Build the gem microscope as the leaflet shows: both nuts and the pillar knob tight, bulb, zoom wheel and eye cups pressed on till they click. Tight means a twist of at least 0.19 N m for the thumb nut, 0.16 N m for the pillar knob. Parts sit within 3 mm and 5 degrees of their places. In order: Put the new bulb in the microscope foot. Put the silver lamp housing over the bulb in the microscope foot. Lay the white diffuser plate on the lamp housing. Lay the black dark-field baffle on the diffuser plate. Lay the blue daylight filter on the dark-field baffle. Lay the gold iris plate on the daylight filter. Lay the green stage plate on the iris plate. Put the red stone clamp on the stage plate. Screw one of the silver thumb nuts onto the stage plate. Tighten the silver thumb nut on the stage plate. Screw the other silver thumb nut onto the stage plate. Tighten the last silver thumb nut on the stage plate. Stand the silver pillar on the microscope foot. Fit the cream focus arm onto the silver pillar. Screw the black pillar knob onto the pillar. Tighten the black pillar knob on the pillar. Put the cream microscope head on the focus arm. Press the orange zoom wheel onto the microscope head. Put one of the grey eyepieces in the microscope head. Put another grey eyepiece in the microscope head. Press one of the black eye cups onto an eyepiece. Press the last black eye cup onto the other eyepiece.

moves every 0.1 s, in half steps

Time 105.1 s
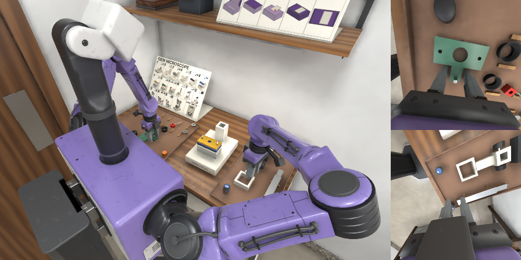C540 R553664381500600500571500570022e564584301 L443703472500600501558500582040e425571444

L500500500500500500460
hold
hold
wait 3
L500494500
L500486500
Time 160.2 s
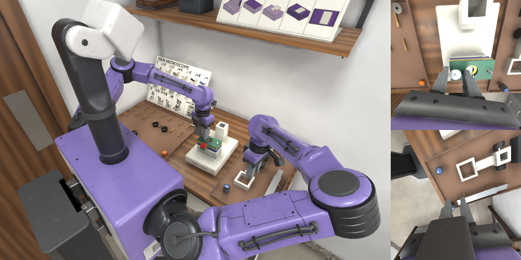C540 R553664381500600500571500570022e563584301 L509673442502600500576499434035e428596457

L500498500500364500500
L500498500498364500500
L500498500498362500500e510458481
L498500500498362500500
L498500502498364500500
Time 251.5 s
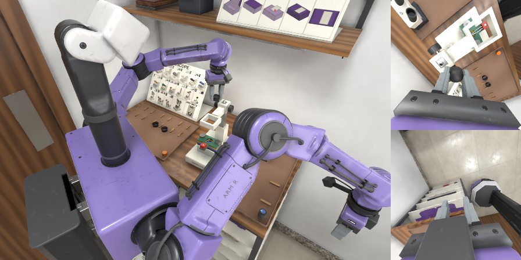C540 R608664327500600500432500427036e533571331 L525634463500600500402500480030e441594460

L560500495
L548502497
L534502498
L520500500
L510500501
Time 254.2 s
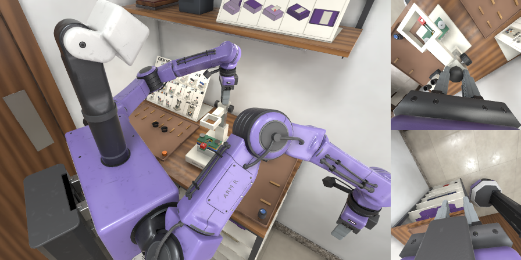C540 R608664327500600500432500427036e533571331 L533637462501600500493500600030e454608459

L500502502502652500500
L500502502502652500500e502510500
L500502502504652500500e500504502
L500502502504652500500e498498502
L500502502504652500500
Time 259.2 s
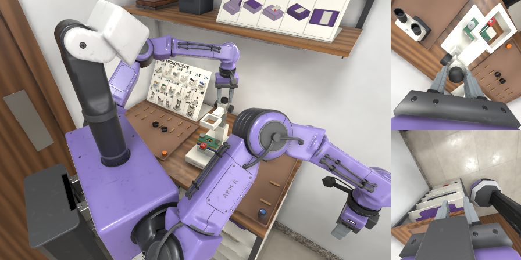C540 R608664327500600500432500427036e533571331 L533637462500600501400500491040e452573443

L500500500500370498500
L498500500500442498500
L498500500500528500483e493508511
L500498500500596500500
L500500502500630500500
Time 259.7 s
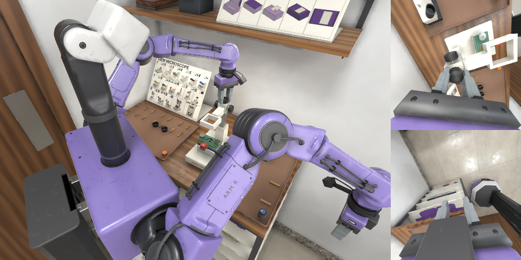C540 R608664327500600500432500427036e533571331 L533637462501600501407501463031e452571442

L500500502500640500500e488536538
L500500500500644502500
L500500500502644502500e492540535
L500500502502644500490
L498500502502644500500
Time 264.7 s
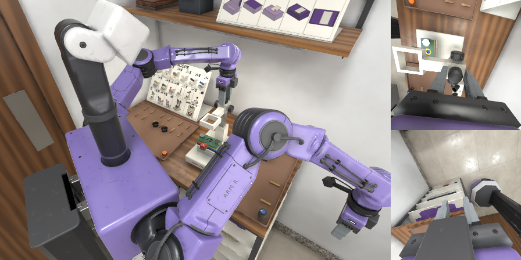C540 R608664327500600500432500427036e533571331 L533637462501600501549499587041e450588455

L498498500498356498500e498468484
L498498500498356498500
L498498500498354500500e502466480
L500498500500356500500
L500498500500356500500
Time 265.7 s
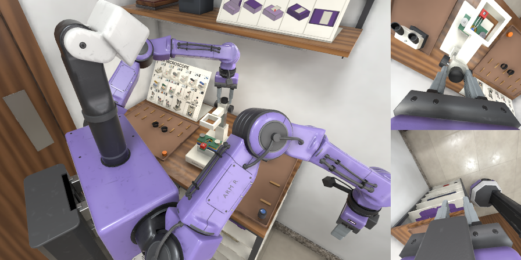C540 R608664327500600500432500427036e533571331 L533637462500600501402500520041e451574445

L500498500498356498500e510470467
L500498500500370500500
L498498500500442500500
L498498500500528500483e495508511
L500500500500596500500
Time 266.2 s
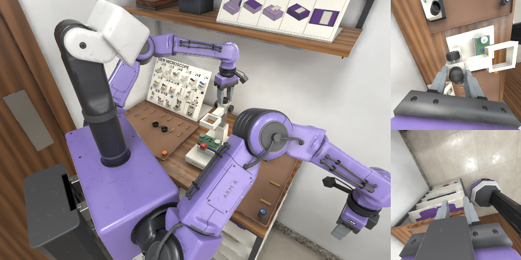C540 R608664327500600500432500427036e533571331 L533637462501600500413501450036e453570440

L500500502502630500500
L500500502502640500500e488534538
L500500502502644500500
L500500502500644502500
L500500502500644502490e493538531
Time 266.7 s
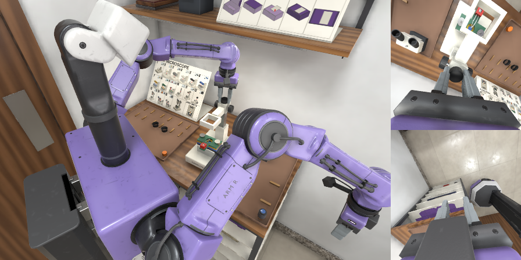C540 R608664327500600500432500427036e533571330 L533637462501600500408501539031e451576447

L500500502502644502500
L500500502502644502500e495540529
L500500502502644502500
L500500502502644500500
L500500502502644500500e498538520
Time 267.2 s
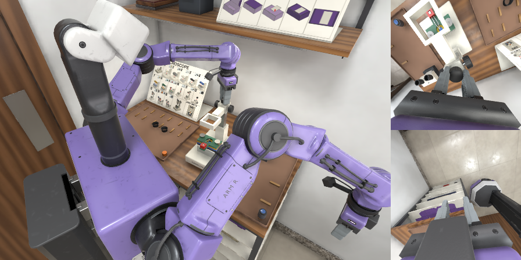C540 R608664327500600500432500427036e533571331 L533637462501600500482500598031e450584452

L500500502502646500500
L500500502502646500500
L500500502504644500500e498534516
L500500502504644500500
L500500502504644500500e502538516
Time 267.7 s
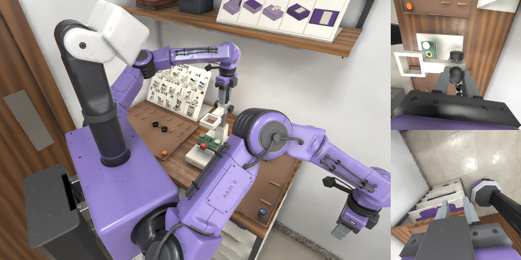C540 R608664327500600500432500427036e533571330 L533637462500600500572500569031e450591456

L500500502502644500500
L500500500502644500500
L500500500502644500500e503536510
L500500500502644500500
L500498500502644500500e507542509
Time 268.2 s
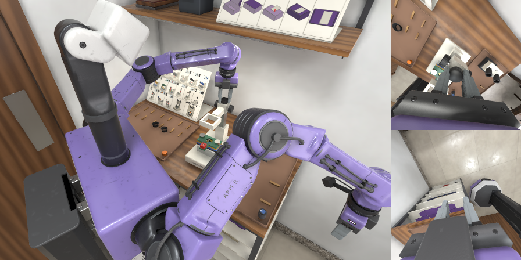C540 R608665327500600500432500427036e533571330 L533637462500600501597500478031e451598458

L500498500502644500500
L500498500500644500500
L500498500500644500500e508536503
L500498500502646500500
L500498500502646500500
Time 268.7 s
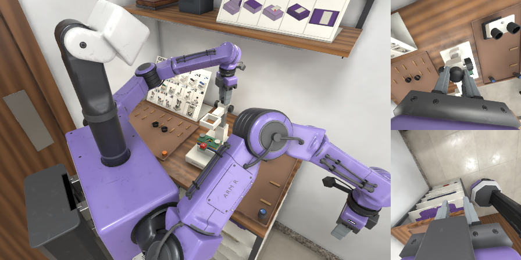C540 R608665327500600500432500427036e533571330 L533637462501600500535500406031e452605459

L500498500502644500500e512538501
L500498502502636500500
L500498502502600500500
L500498502502558500500
hold
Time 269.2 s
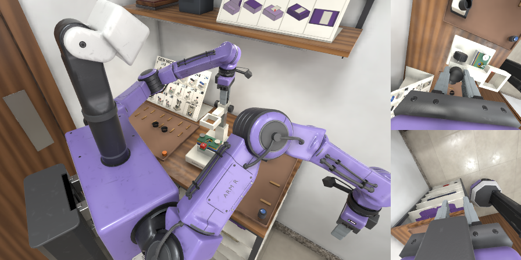C540 R608664327500600500432500427036e533571331 L533637462501600500456500410031e454611459

hold
hold
hold
L500498500502454500514e498492500
L500498500502410500510
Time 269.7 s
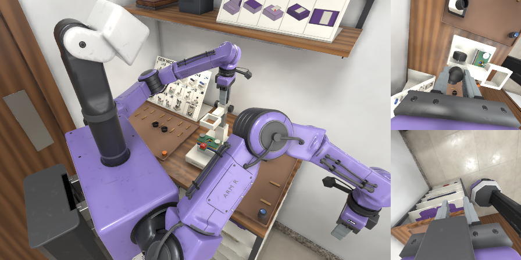C540 R608664327500600500432500427036e533571331 L533637462501600500453500412033e454611459

L500500500500372500500
L500500500500358498500e488464501
L500500500500354498500
L500500500500352498500
L500500500500352498500e490464497
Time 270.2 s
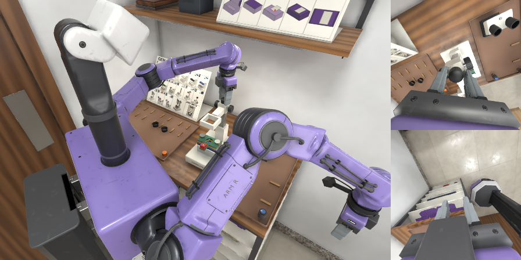C540 R608664327500600500432500427036e533571331 L533637462501600501546501411041e452604459

L498498500498352498500
L498498500498352498500
L498498500498352498500e491462493
L500500500500352500500
L500500500500352500500e497468490
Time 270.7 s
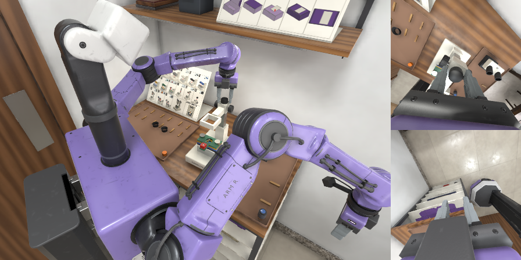C540 R608664327500600500432500427036e533571331 L533637462501600501600499492041e450596458

L500498500500352500500
L500498500498352498500
L500498500500352498500e497466488
L500500500498352498500
L498500500500352500500
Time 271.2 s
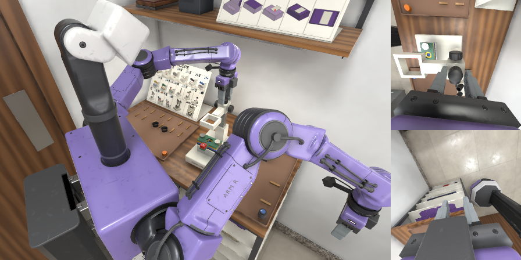C540 R608664327500600500432500427036e533571331 L533637462501600501567499574041e450589455

L500500500498368500500e500468484
L500498500500442500500
L500498500500530500483
L500500502500600500500e499526512
L498500502500632500500
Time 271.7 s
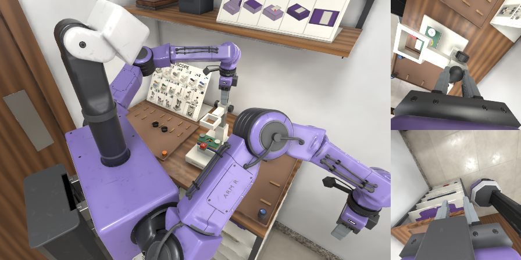C540 R608664327500600500432500427036e533571331 L533637462501600501535499594031e450587454

L498500502500644500500e502542518
L500500502502646500491
L500500502502648502500
L500500502502648502500e507540511
L500500502502648502500
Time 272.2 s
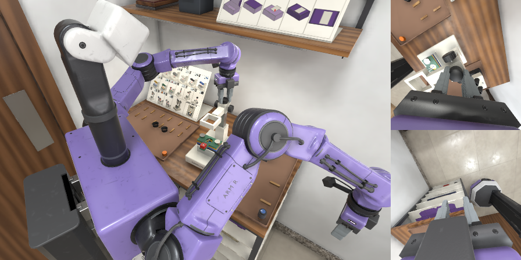C540 R608664327500600500432500427036e533571330 L533637462501600501598499522030e450594457

L500500502502648500500
L500500502502648500500e507540509
L500500502502648502500
L500500502502648502500
L500500502502648502500e510538503
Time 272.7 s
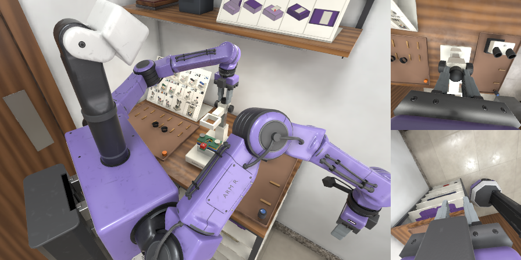C540 R607664327500600500432500427036e533571331 L533637462501600500571500430031e451602459

L500500502502650502500
L500500500500652500500
L500500500500652500500e512538501
L498500500502642502500
L498500500502606502500
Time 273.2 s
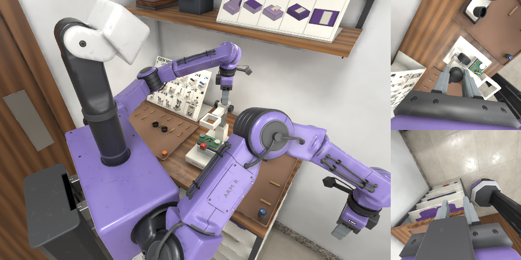C540 R608664327500600500432500427036e533570331 L534637462501600500479501402031e454609459

L498500502502562500500
L500500502500528500500
hold
hold
hold
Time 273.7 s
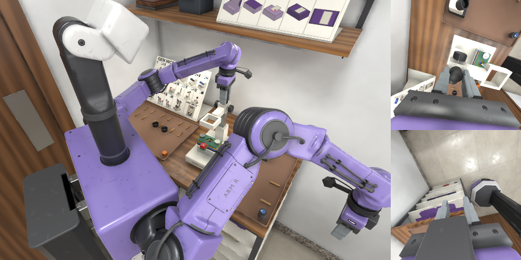C540 R608664327500600500432500427036e533570331 L533637462501600500454501411031e454611459

L500500502500516500500
L500500502500528500500
L500500502502528500500
L498500502
L498500502502510500500
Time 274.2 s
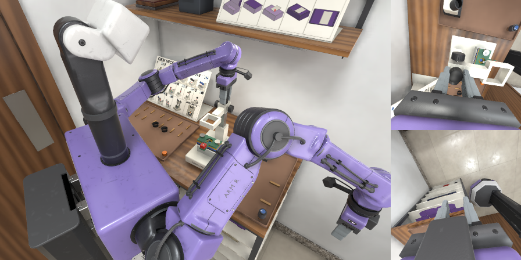C540 R608664327500600500432500427036e533570331 L534637462501600500443501418031e455611459

hold
hold
hold
L498500504500502500514
L498500504500502500510
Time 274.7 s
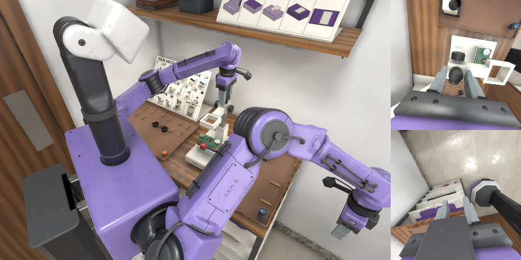C540 R608664327500600500432500427036e533570331 L534637462501600501442501419042e455611459

L498500502
hold
hold
L507498493
L517498486
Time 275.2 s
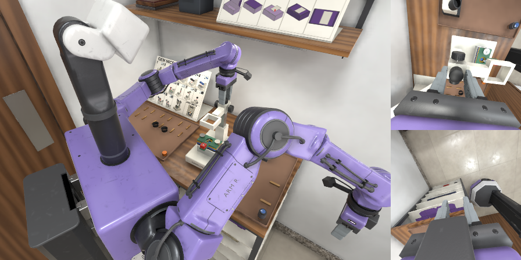C540 R608664327500600500432500427036e533570331 L534637462501600501441501419040e455611459

L535494474
L544488461
L524470445
L491450435
L458434428e473454509
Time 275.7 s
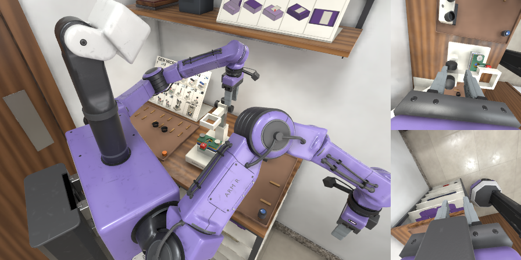C540 R608665327500600500432500427036e533570331 L538632453501600501441501419040e459608456

L438430428e457450515
L441438438e465452510
L454452451e471464507
L472470467e484472502
L483482478e490482501
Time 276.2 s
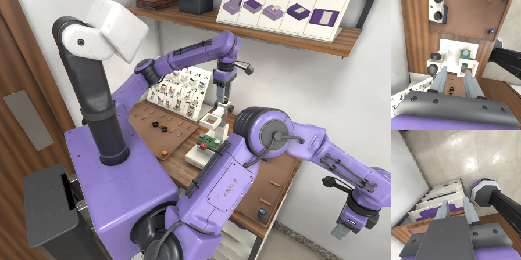C540 R608664327500600500432500427036e533570331 L529622442501600501441502419040e453600458

L491490489
hold
hold
hold
hold
hold
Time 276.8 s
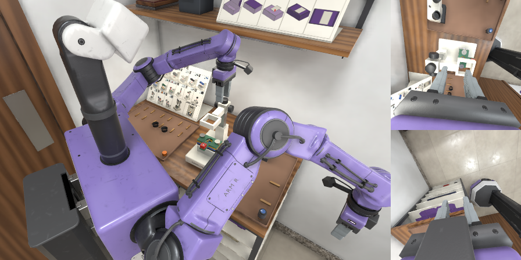C540 R608664327500600500432500427036e533570331 L528621442501600501441501419040e452598458

hold
R501500506504502500500
R504502514510508497500
R509506523519516494500
R516508534529524491500e507486471
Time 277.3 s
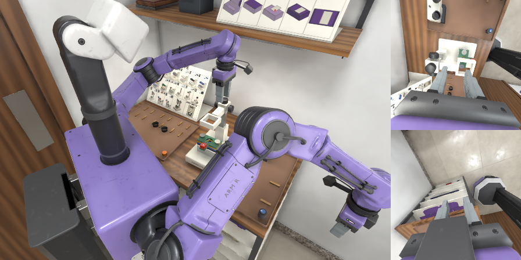C540 R608665329502600506428505431036e534570330 L528621442501600500441501419040e452598458

R521506546537534488500e510482461
R528500555545544487500e511478451
R531494565553556486500e512474444
R538484568561566487500e513472434
R542474570567578491500e512472426
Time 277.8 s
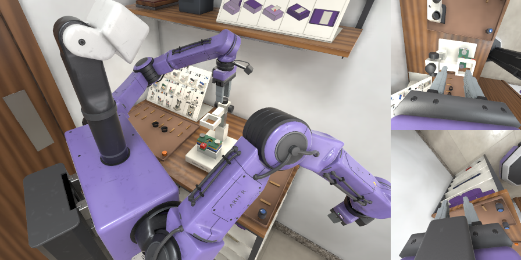C540 R614665341517592535411530465036e536566321 L528621442501600500441501419040e452598458

R545462563572590496500e511472416
R544454556575600504500e510474408
R541448546576608514500e507476401
R532448533575614526500e507482395
R524454521572618536500e507488395
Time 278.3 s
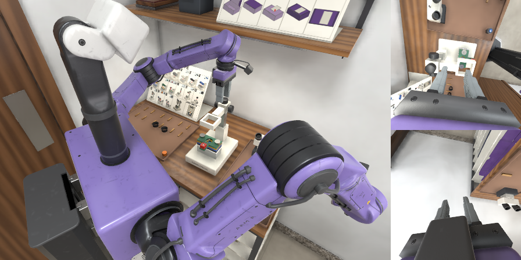C540 R622657351543573554410525537036e538561304 L528621441501600500441501419040e452598458

R515464508567622547500e509498396
R506478497561622558500
R496492486551620565500
R487502475542616568500e515520438
R480510466532610569500e517522454
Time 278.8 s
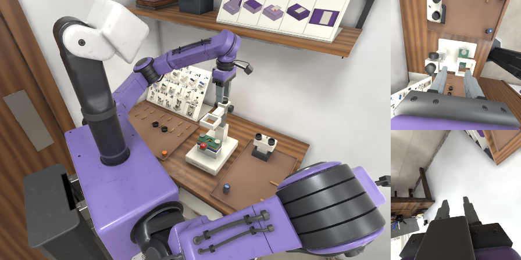C540 R623652350556573540469474591036e541562286 L528621441501600500441501419040e452598458

R471514459521606568500e520524460
R465514454515600567500e521526468 L500500500
R459512452509594563500e519526474
R453508455505586560500e520526478
R447502459502578556500e518524480
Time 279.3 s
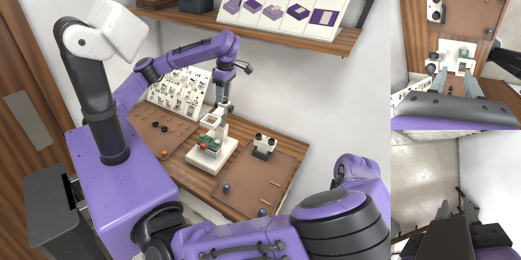C540 R616655341535593514552468579036e544567279 L528621441501600500441501419040e452598458

R446496464500570552500e516522482
R448490469497560547500e514522484
R451486473494552541500e513520487
R457486476494542535500e511518489
R464486480493534529500e509514491
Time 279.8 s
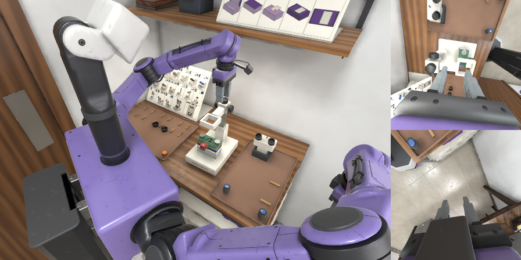C540 R606653336510599503585490552036e547571275 L528621441501600500441501419040e452598458

R472488483494526523500e507510493
R481490488496518517500e506508495
R487494491497512510500
hold
hold
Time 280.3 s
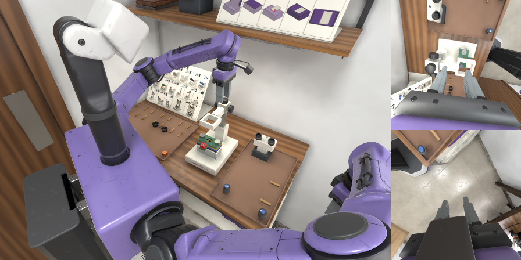C540 R603651334500600500590499543036e548572274 L528621441501600500441501419040e452598458

hold
hold
B500500504
B500500515
B500500530
R498498504 L496500504 B500500544
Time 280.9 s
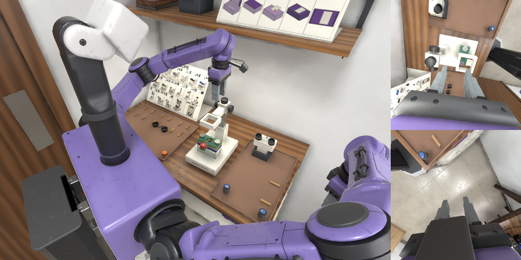C540 R603651339500600500589500546036e550572279 L524621444501600501445501417040e447598458

R497498508 B500500556
B500500565
L496500502 B500500572
L496500500500498500500 B500500575
R500498500 B500500575
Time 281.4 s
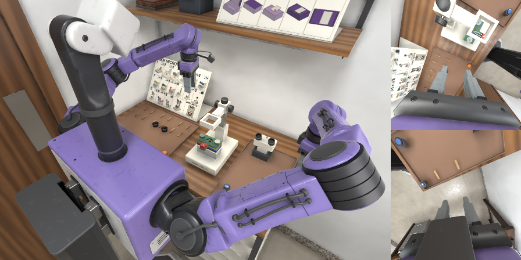C540 R595651382500600500573500568036e560572306 L491621462501600501469501405040e417598455

B500500572
B500500566
B500500556
L502498498 B500500544
R502500496 L504498498 B500500531
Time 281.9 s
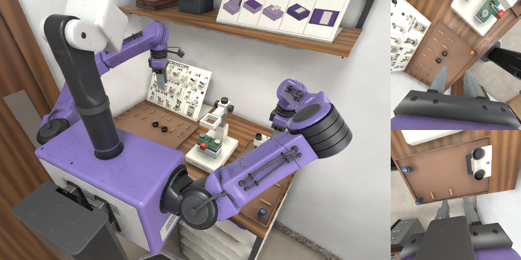C540 R581651413500600500557500582036e563572333 L462621470501600501490501401040e390598446

R504502496 L506498497 B500500517
R503502494 L506500497500502500500
L506500497
hold
hold
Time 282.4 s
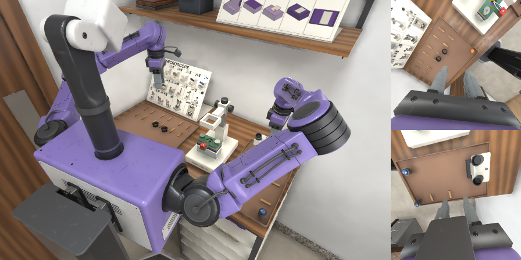C540 R580651415500600500556500583036e563572336 L461621470501600501491501400040e387598445

hold
R498500502500500500534
R502500514
R505502532
R510522559
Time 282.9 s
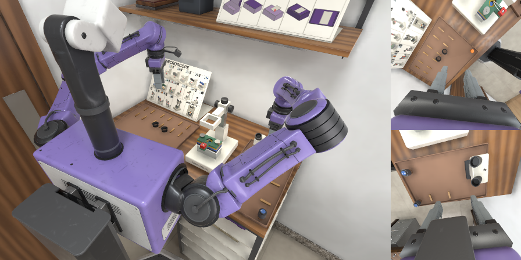C540 R580651417500600500556500583070e562572338 L461621469501600501491501400040e387598445

R513544583
R515566599500502500500
R515576605
R515576601
R514572591
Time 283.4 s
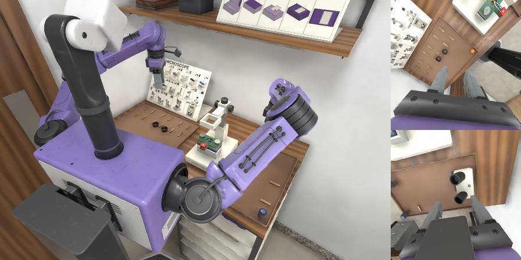C540 R583664436500600499557501582070e560582358 L461621470501600501491501400040e387598445

R509560567
R505548544
R503532524
R501522512
hold
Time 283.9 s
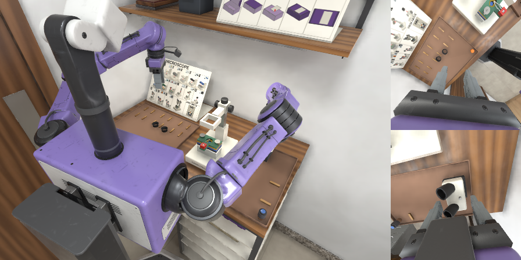C540 R584672444500600500557500582070e557591368 L461621470501600501491501400040e387598445

R500506502
hold
hold
hold
R502514496
R501530494
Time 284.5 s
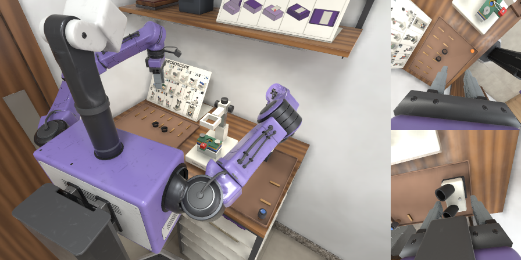C540 R584673444500600500557500582070e557592368 L461621470501600501491501400040e387598445

R501546494
R500552496
R500546498
R500536500
R500524500
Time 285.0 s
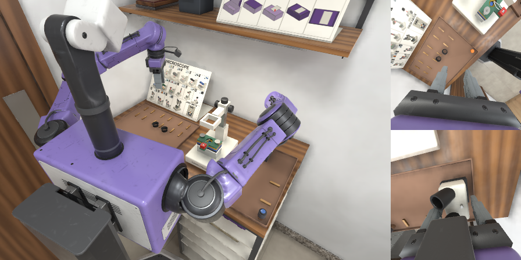C540 R584682443500600500557500582070e558595369 L461621470501600501491501400040e387598445

R500518500
hold
hold
hold
R500500500500500500460
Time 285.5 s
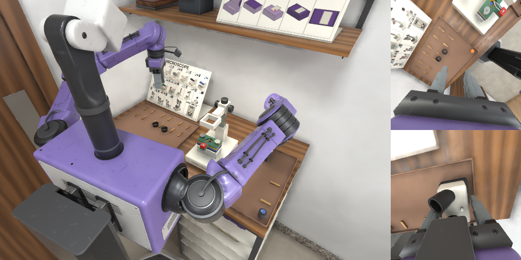C540 R584684443500600500557500582070e558597370 L461621470501600501491501400040e387598445

R500500500500500500460
R500500500500500500460
R500500500500500500490
R500500500500500500490
R500500500500500500490
R500498500
R500490500
R500478500
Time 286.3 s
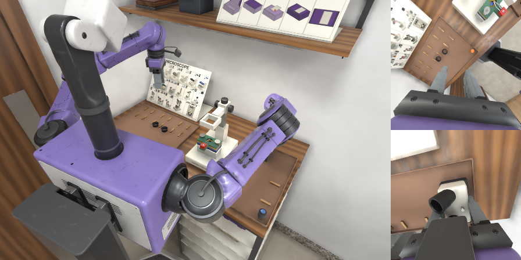C540 R584684443500600500557500582056e558596370 L461621470501600501491501400040e387598445

R500458500
R498438500
R498434498e504476483
R496438498e504480485
R498454500e501486492
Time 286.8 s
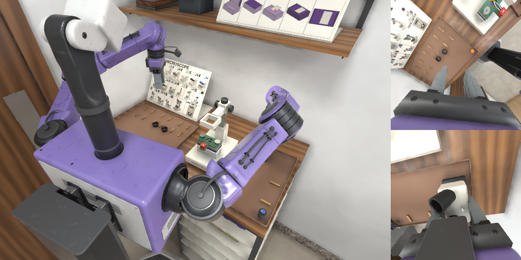C540 R584674443500600500557500582056e558593368 L461621470501600501491501400040e387598445

R500468500
R500480500
hold
hold
hold
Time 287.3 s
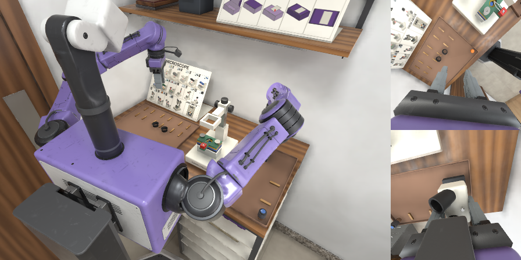C540 R584671443500600500557500582056e558591367 L461621470501600501491501400040e387598445

hold
hold
R489474495
R477450490
R452422483
R427404476
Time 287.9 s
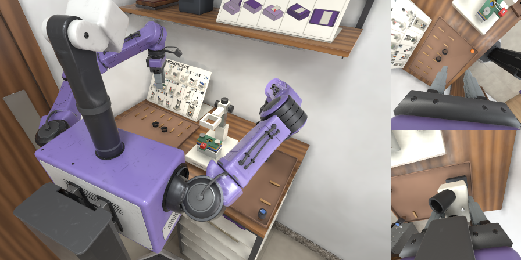C540 R580665442500600500557500582056e558587365 L461621470501600501491501400040e387598445

R408394470
R400390467
R398392467
R396392469500498500500
R392394471
